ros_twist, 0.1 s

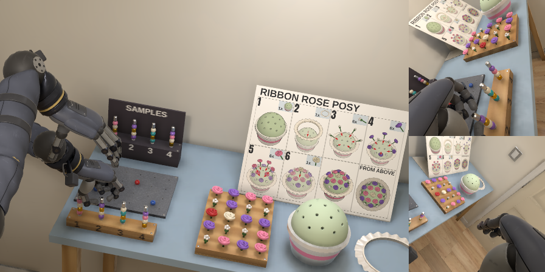R 502 -127 362, 0 0 -100, 100 0 0, 96, tips 15 -12 123, 21 106 124, 4 106 125, -13 107 122, -28 104 102. L 557 69 74, 10 3 -99, -96 -26 -10, 10, tips 18 -29 106, 18 -64 108, 7 -44 72, -10 -41 63, -22 -39 57. Camera 459 -1225 1162, 21 81 -56, 98 -17 11

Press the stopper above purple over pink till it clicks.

right_twist: {linear: {x: 0.000, y: 0.000, z: 0.000}, angular: {x: 0.00, y: 0.00, z: 0.00}}
right_gripper: {position: 0.096}
right_thumb: {thumb_x: 0.000, thumb_y: 0.000, thumb_z: 0.000}
right_index: {index_x: 0.000, index_y: 0.000, index_z: 0.000}
right_middle: {middle_x: 0.000, middle_y: 0.000, middle_z: 0.000}
right_ring: {ring_x: 0.000, ring_y: 0.000, ring_z: 0.000}
right_little: {little_x: 0.000, little_y: 0.000, little_z: 0.000}
left_twist: {linear: {x: 0.001, y: -0.002, z: 0.008}, angular: {x: 0.00, y: 0.00, z: 0.00}}
left_gripper: {position: 0.010}
left_thumb: {thumb_x: 0.000, thumb_y: 0.000, thumb_z: 0.000}
left_index: {index_x: 0.000, index_y: 0.000, index_z: 0.000}
left_middle: {middle_x: 0.000, middle_y: 0.000, middle_z: 0.000}
left_ring: {ring_x: 0.000, ring_y: 0.000, ring_z: 0.000}
left_little: {little_x: -0.010, little_y: -0.002, little_z: 0.008}
